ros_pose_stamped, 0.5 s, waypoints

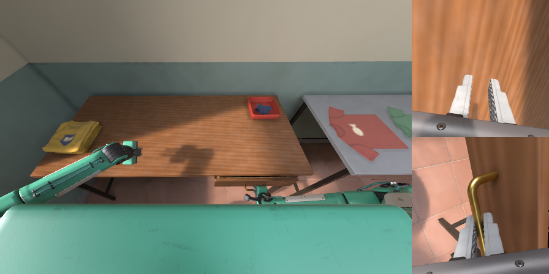R 350 -288 691, 59 1 -81, 81 1 59, 10. L 506 366 865, 53 0 -85, 85 0 53, 22. Base. Head 0 54. Camera 125 0 1538, 58 0 -81, 0 -100 0
right_pose: {position: {x: 0.3503, y: -0.2881, z: 0.6912}, orientation: {x: 0.670, y: 0.676, z: 0.218, w: 0.216}}
right_gripper: {position: 0.0098}
left_pose: {position: {x: 0.5062, y: 0.3661, z: 0.8650}, orientation: {x: 0.681, y: 0.680, z: 0.192, w: 0.195}}
left_gripper: {position: 0.0218}
base: {forward: 0.0000, left: 0.0000, turn_left: 0.000}
head: {pan: 0.001, tilt: 0.948}

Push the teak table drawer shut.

right_pose: {position: {x: 0.3795, y: -0.2887, z: 0.6933}, orientation: {x: 0.671, y: 0.668, z: 0.227, w: 0.228}}
right_gripper: {position: 0.0051}
left_pose: {position: {x: 0.5063, y: 0.3662, z: 0.8649}, orientation: {x: 0.681, y: 0.680, z: 0.192, w: 0.195}}
base: {forward: -0.0002, left: 0.0000, turn_left: 0.000}
